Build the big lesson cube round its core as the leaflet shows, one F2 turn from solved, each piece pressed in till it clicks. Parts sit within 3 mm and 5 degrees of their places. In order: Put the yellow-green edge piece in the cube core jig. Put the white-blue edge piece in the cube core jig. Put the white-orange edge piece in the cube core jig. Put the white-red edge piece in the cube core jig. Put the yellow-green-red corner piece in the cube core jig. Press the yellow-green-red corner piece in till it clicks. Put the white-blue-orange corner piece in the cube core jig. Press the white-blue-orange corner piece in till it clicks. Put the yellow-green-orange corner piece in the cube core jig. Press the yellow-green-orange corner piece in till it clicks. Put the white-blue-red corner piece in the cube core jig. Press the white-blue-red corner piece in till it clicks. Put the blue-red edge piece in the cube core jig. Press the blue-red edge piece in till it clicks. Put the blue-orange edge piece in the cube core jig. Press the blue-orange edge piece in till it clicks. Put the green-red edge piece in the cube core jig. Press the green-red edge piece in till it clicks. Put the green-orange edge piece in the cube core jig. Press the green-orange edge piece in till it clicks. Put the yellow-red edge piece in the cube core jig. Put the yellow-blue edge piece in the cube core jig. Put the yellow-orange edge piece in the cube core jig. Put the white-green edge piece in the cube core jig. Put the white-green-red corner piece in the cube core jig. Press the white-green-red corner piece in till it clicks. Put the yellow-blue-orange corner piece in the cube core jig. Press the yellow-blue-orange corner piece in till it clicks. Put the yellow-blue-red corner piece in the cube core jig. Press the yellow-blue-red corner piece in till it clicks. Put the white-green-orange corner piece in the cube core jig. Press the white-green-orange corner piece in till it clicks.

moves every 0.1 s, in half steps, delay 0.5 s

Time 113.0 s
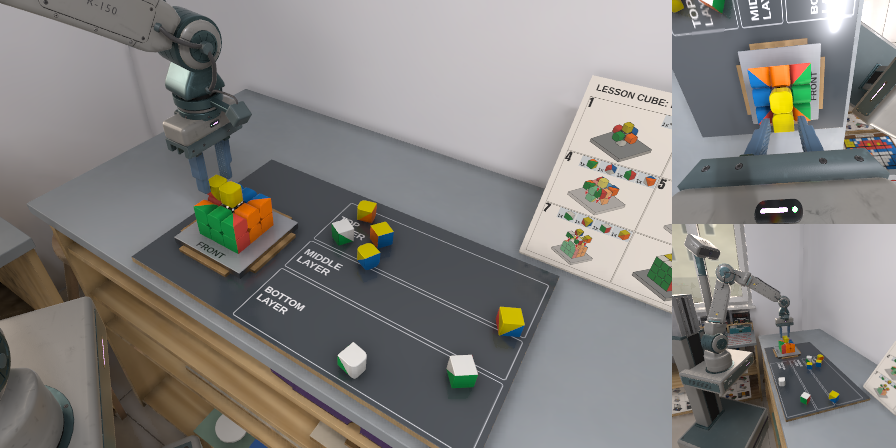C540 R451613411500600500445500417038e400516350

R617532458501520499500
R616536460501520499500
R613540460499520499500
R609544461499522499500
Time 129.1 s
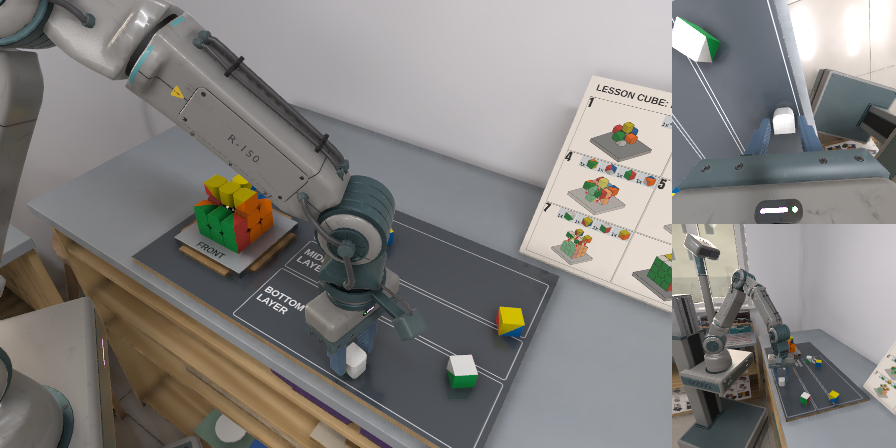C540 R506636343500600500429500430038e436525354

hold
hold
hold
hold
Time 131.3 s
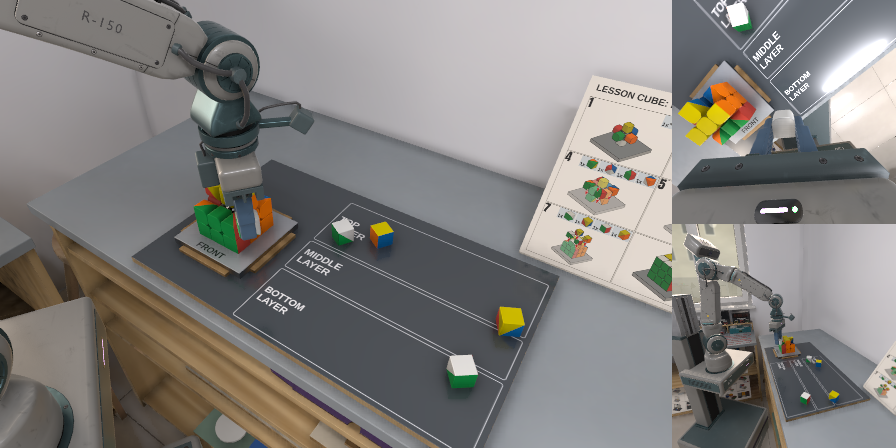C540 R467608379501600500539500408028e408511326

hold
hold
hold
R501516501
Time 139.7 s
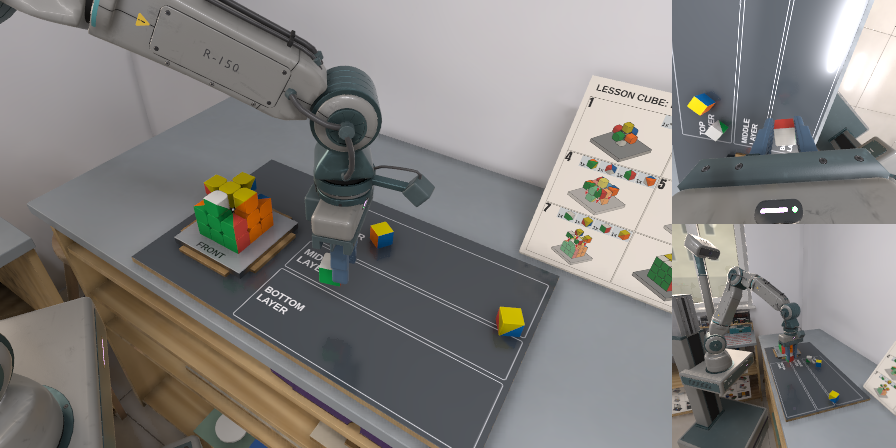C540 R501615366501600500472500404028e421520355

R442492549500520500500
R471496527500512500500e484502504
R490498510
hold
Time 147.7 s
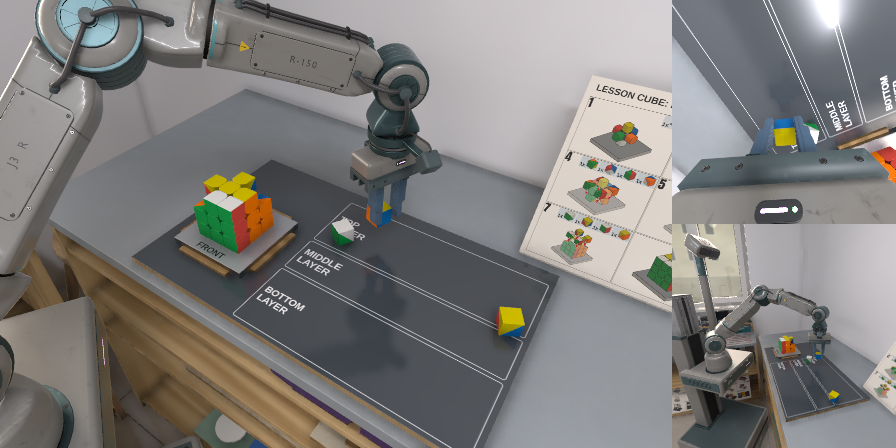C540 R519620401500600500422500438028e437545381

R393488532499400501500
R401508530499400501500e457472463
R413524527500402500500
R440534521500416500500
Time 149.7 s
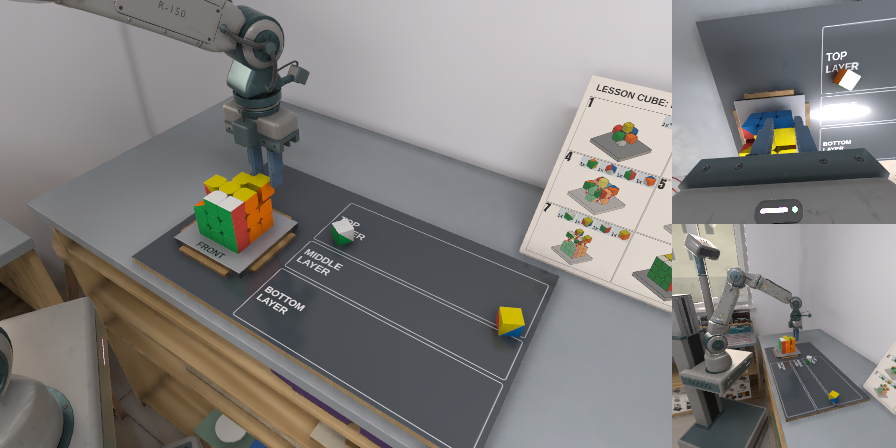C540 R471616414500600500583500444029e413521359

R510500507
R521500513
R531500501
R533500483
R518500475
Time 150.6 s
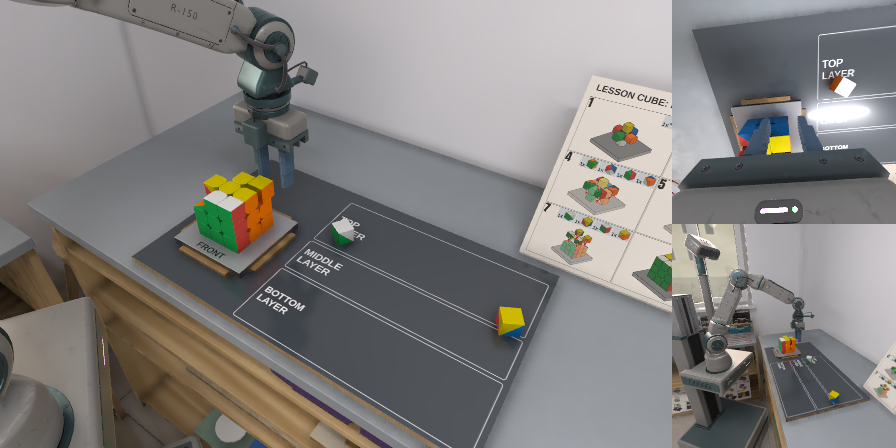C540 R475616416500600500583500444038e415522362

R503490503
R503480503e494500503
R499474499
R486482483
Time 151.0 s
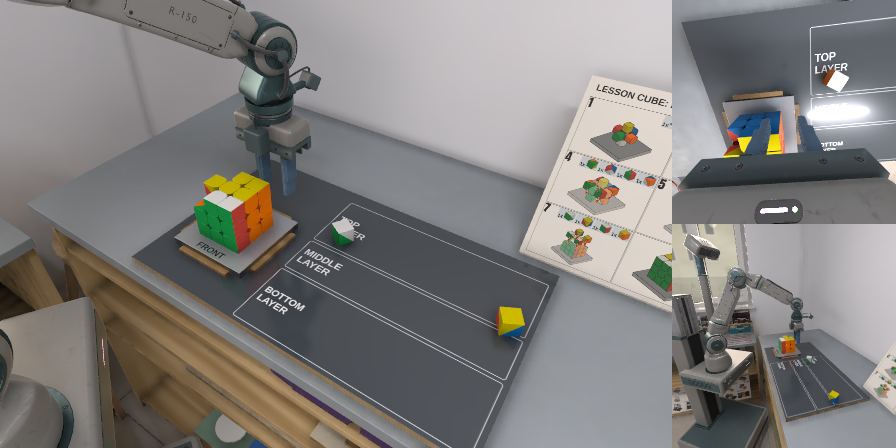C540 R476616411500600500583500444039e415521359

R480494470
R485506478
R495514491
R500518500
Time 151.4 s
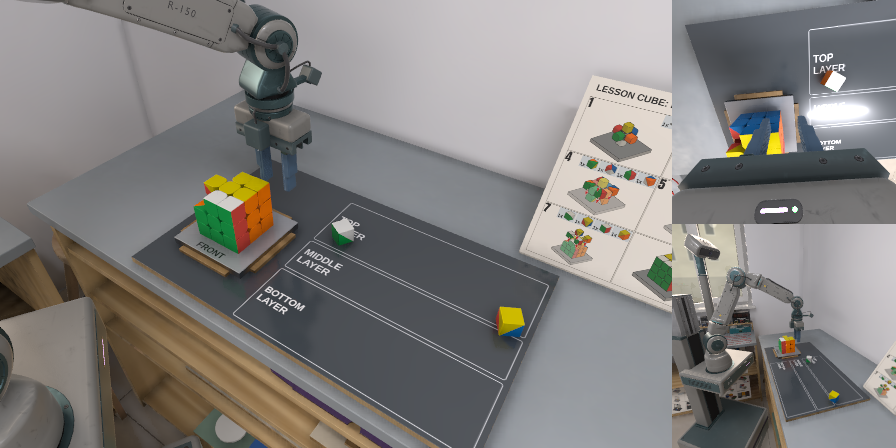C540 R476614411500600500583500444038e414521359

R499518499
R499520499
hold
hold
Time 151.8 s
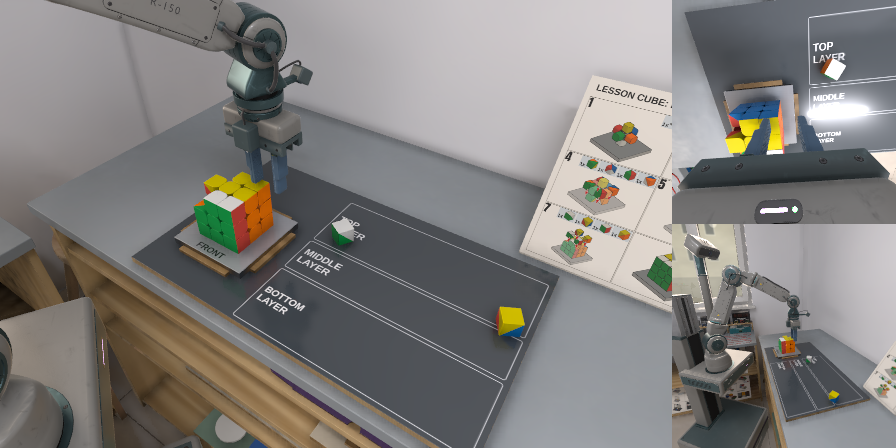C540 R473613407500600500583500444038e412518354

R504500499
R516486496497496497500
R553482483497490497500
R590488470499484499500
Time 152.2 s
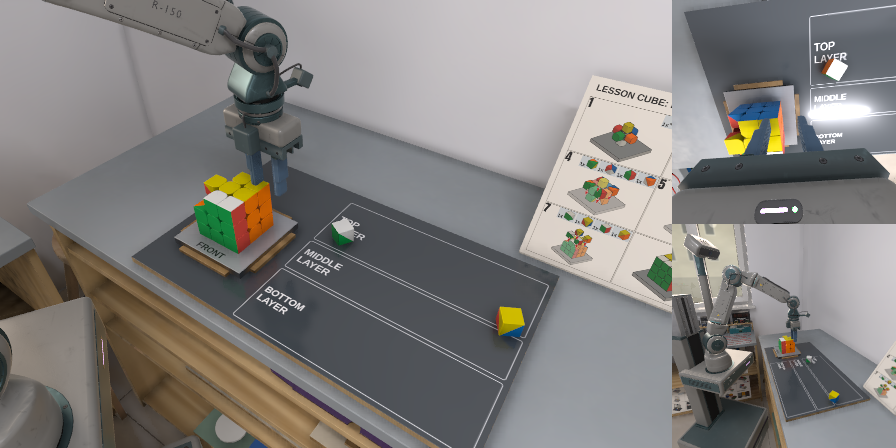C540 R473613407499600501583501444038e413518354

R612502458500482500500
R615508450500482500500
R616510443499484499500e566528520
R615512441499484499500e569532518
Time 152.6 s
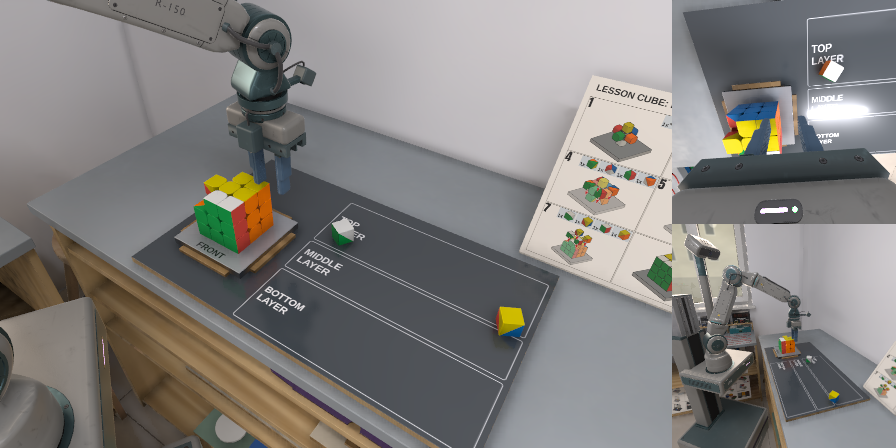C540 R475612406500600500584500446038e413519354

R612514441500484500500e573536508
R612514438501484499500e579540500
R612516438500486497500e582542497
R612516438500486497500e585548491
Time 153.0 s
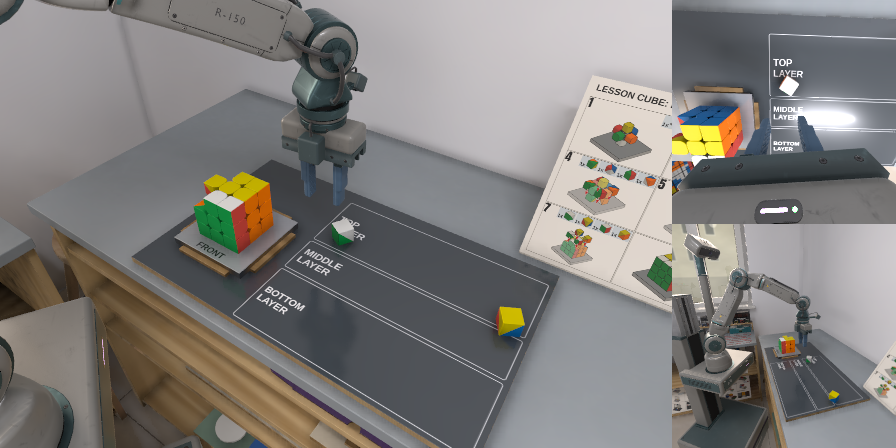C540 R499612397499600500590501457038e424523358

R609520438500484500500e588554486
R609522435500484500500
R608524437499484499500
R605528440500482497500
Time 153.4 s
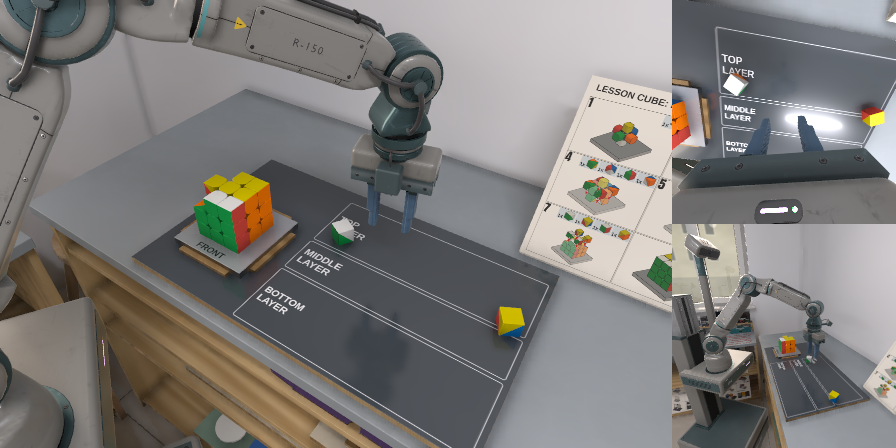C540 R523615385499600500595501468038e440530360

R585530450501482499500
R560528465500484500500
R530518483
hold
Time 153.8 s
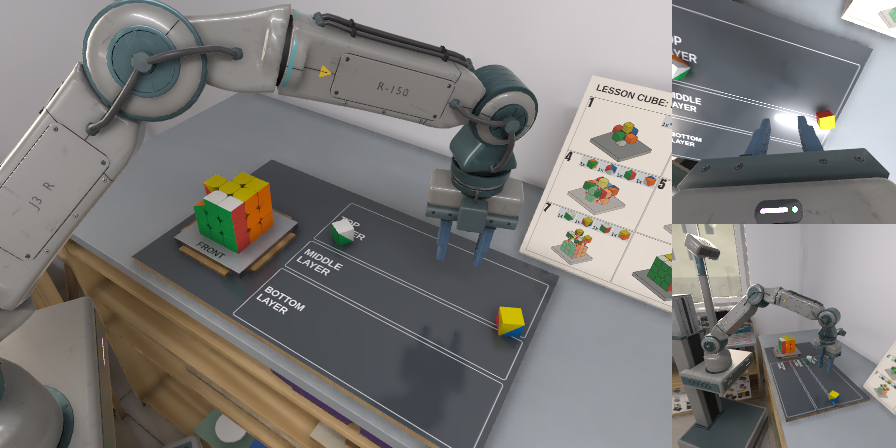C540 R547619371499600500598501479038e459542357

hold
hold
hold
hold
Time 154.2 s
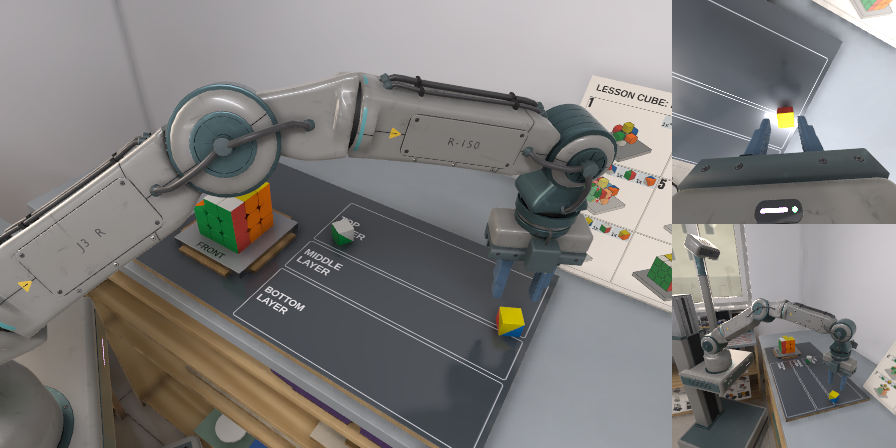C540 R563625362499600500600501491038e476557350

R498504504
R498512507
R498524510
R497532508
R497532506
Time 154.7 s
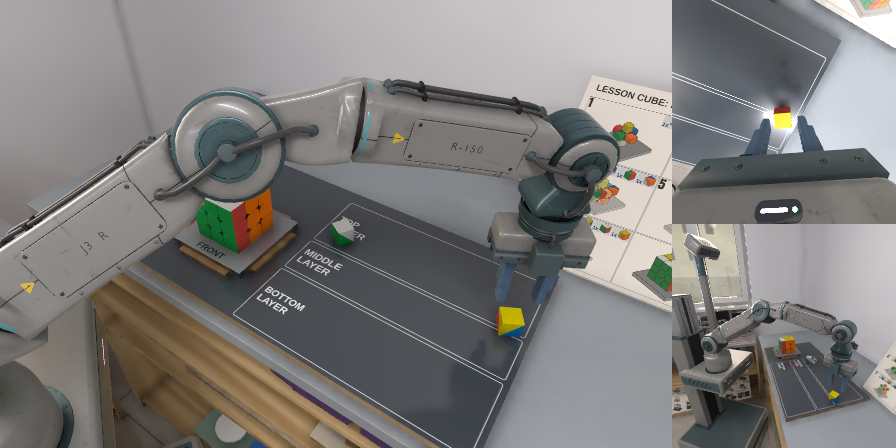C540 R563626362500600500600500491038e477558349

R500526503
R500520500
R500516500
R500508500
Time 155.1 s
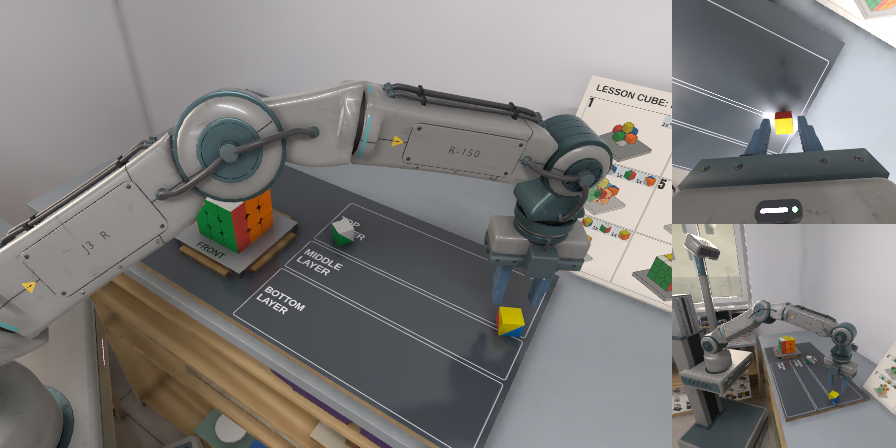C540 R563629363500600500600500491038e477559350

hold
hold
R500500500501502499461
R500500500
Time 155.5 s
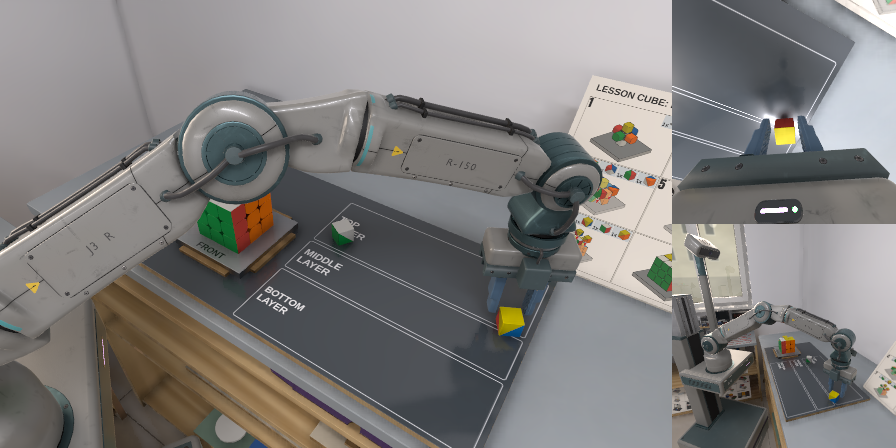C540 R563634364500600500600500491038e477560351

R500498500500500500500
R500500500
hold
hold
hold
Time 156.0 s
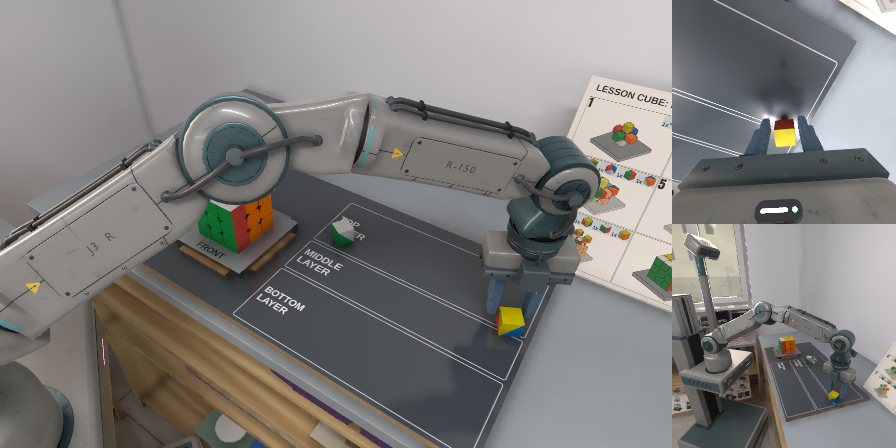C540 R563635364500600500600500490038e477560351

R499472501500498500500
R494444503500494500500
R468428516500484500500e467456509
R440430532500474500500
R411438548500468500500
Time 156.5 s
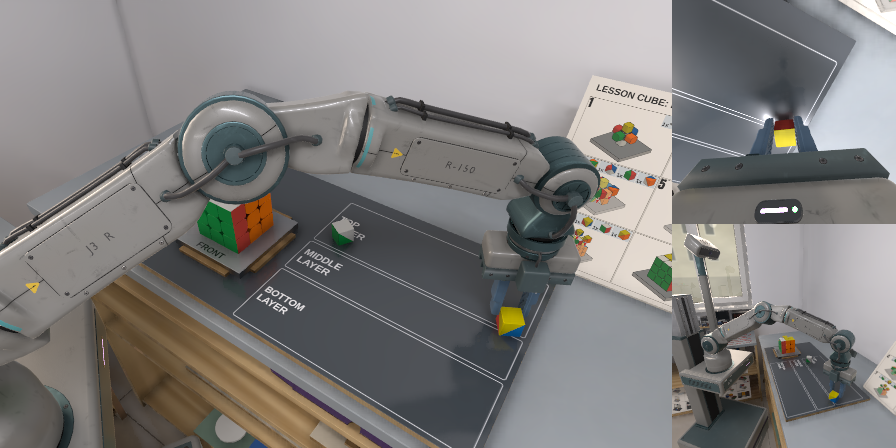C540 R563635364500600500600500490028e477560351

R397450553499468501500
R389462557499470501500
R386468563499472501500
R385474562500474500500
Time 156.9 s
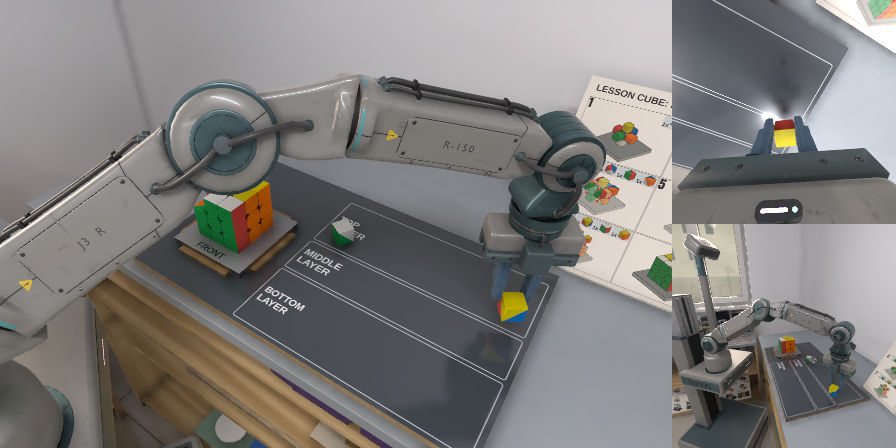C540 R560626365500600500600500496028e474555351

R385478562500474500500
R385480562500474503500e419456496
R383482563500474503500
R383484563500474500500
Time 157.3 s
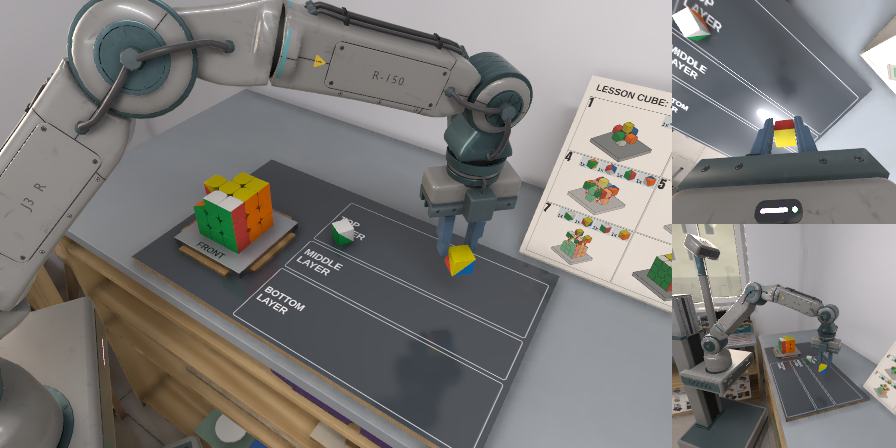C540 R539615376500600500598500519028e456537355

R385486562500474500500
R383488563500474503500
R383492563500474503500
R383492563500472500500
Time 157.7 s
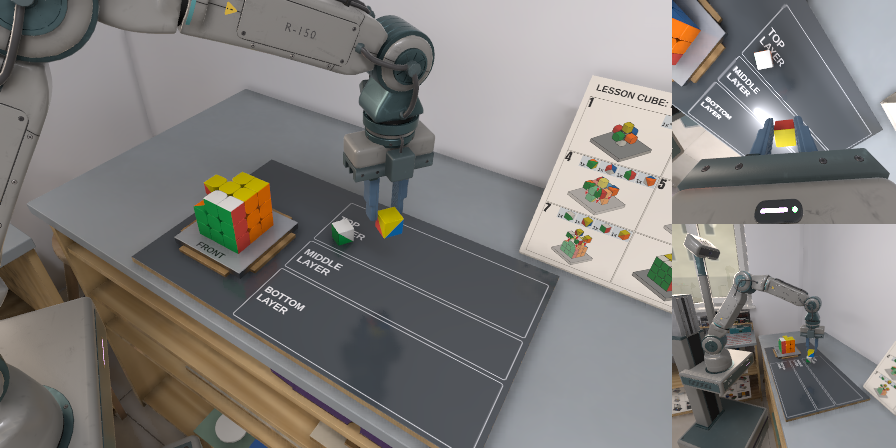C540 R515610389500600500593500538028e438526354

R383494563500472500500
R383498563500470500500
R388502562501470501500
R408508551501470501500
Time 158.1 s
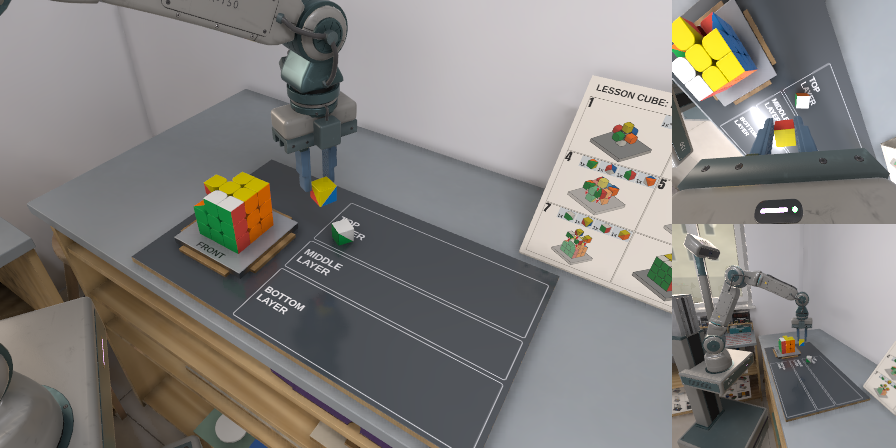C540 R490607402500600500583500555028e424519351

R432512536499472501500e480504514
R463510519499482501500
hold
hold
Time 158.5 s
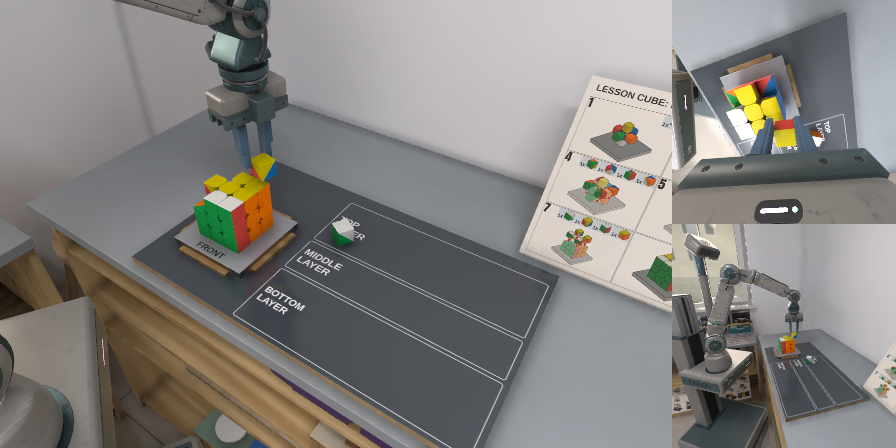C540 R465606415501600500570500571028e415517349

hold
R502518490500502500500
R503534483
R503536483501502499500
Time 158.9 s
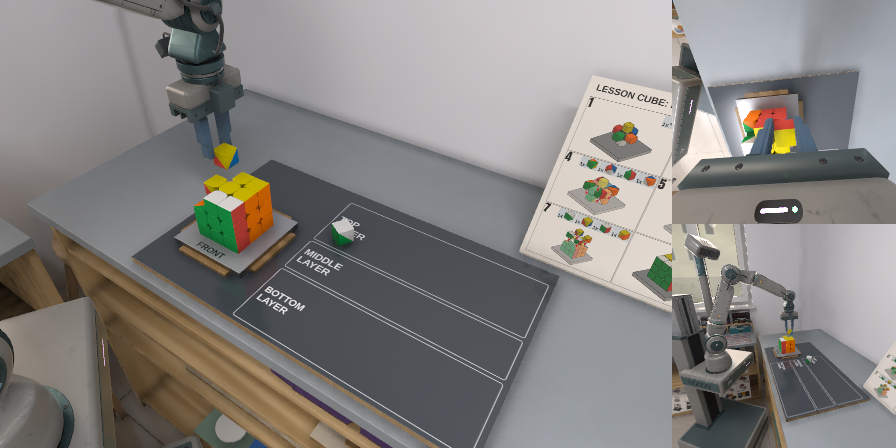C540 R449608424500600500555500583028e411517351

R502530487
R500522492
R500514497500500500510
R500508497
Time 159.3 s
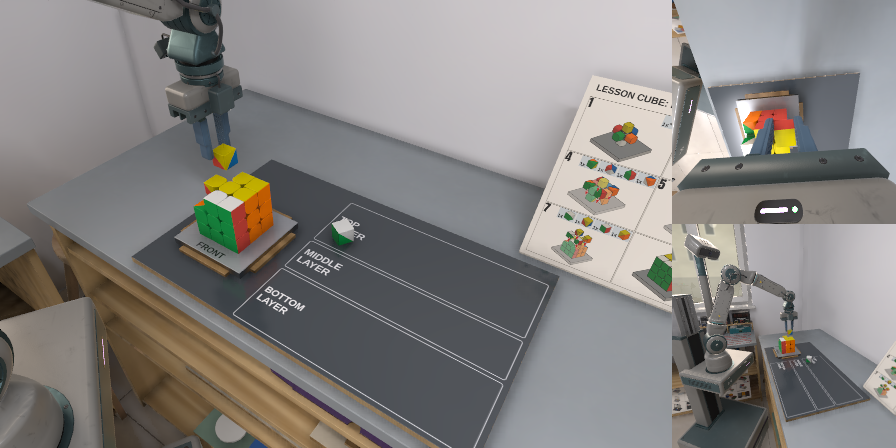C540 R449608424500600500555500583028e411517351

hold
hold
hold
hold
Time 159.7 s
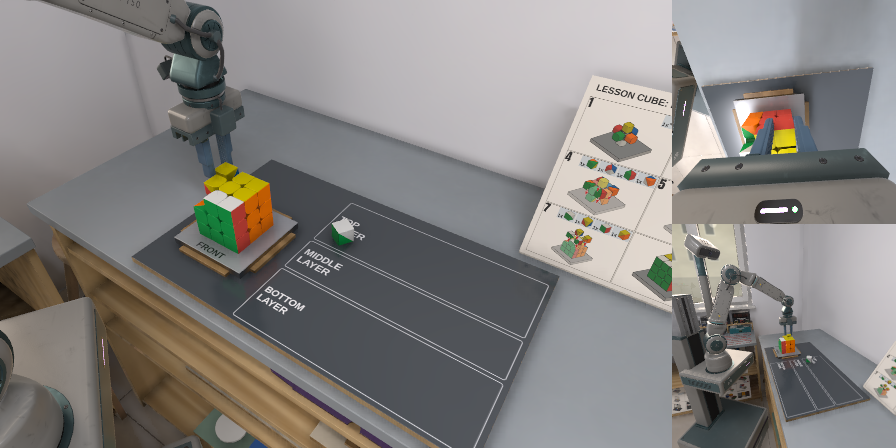C540 R450615420500600500556499583028e412517351

R491498508
R487498518
R501498530
R517500533
R523500519
R520500498
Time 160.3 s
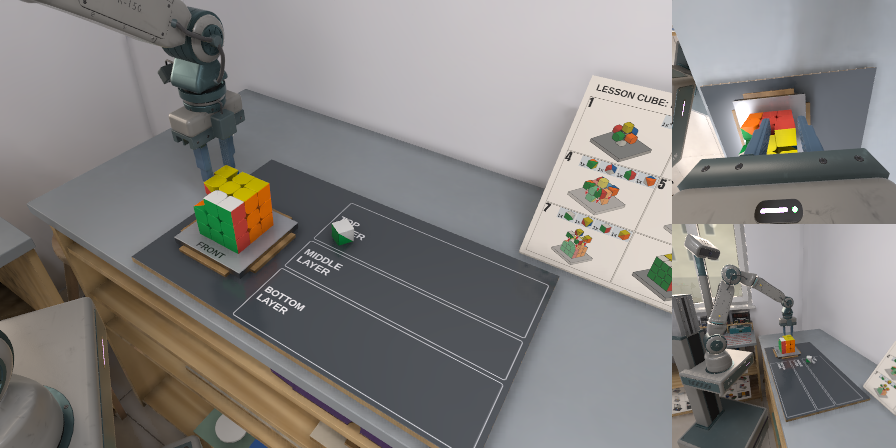C540 R450617420500600500556500583038e412517351

R516498491
R510498493
R501496499
R497490503
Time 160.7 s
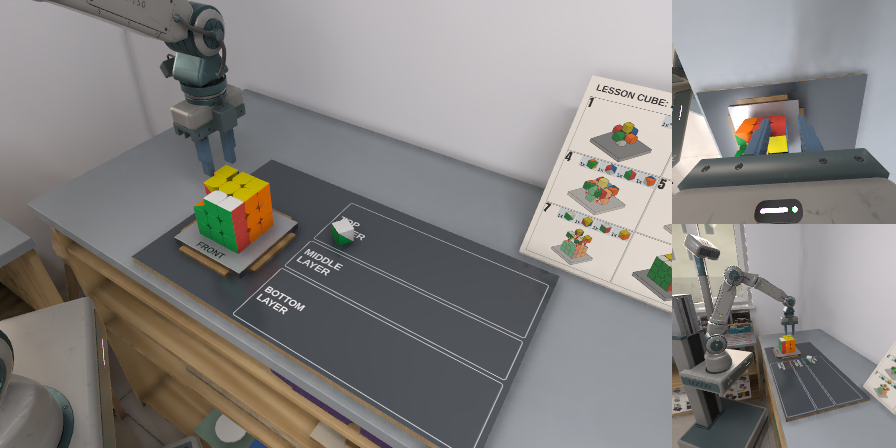C540 R449616424500600500556500583038e413519355

R497480503
R501472499
R517480486
R529496478
